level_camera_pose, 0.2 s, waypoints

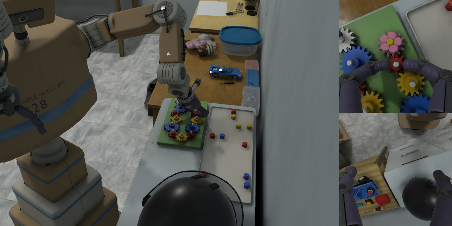R -326 499 546, 0 100 0, 56 0 83, 126, tips 0 -74 146, 0 74 147. L 99 830 1102, 29 85 45, 84 0 -55, 17, tips 0 19 130, 0 -15 131. Base. Camera 856, 0 60 80, 100 0 0
R418625386500600500556500583126t500500500i500500500 L525707525529585545584500445017t500500500i500500500 B500500500

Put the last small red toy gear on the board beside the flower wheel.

L525705525529585545584500445034t500507500i500490499
